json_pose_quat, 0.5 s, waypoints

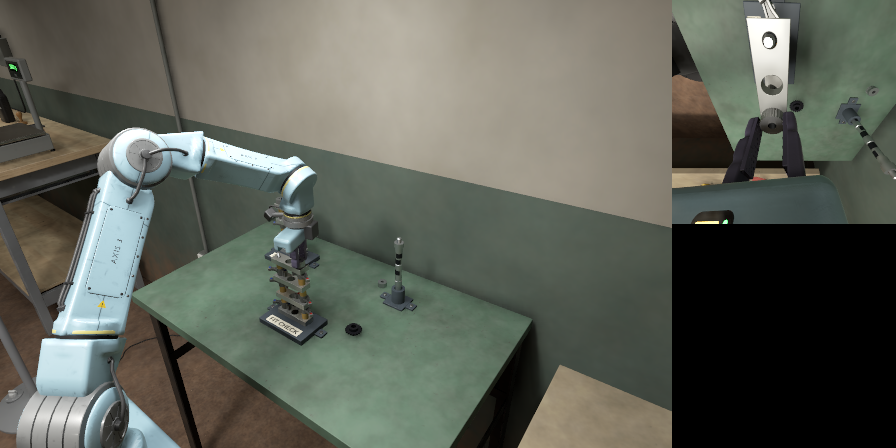R 605 66 206, 1 1 -100, 97 24 1, 25. Base. Camera -26 -592 767, 67 58 -47, 63 -77 -5
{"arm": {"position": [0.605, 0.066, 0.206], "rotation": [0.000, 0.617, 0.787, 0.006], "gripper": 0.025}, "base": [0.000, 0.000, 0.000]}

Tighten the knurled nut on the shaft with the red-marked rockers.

{"arm": {"position": [0.601, 0.055, 0.204], "rotation": [-0.004, 0.932, 0.362, 0.008], "gripper": 0.000}}
